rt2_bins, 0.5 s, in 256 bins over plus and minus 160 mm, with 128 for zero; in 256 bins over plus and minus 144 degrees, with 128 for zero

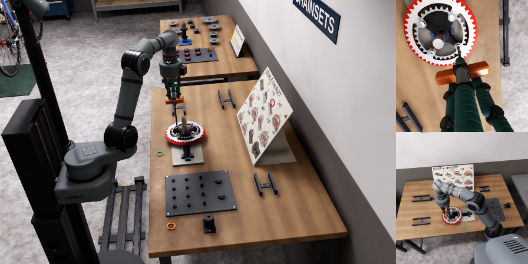R 418 384 189, 0 0 -100, -85 -53 0, 27. Base. Camera 455 -1169 1070, 3 82 -57, 100 -8 -5

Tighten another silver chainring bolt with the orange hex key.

0 130 128 128 128 128 107 254 128 128 128
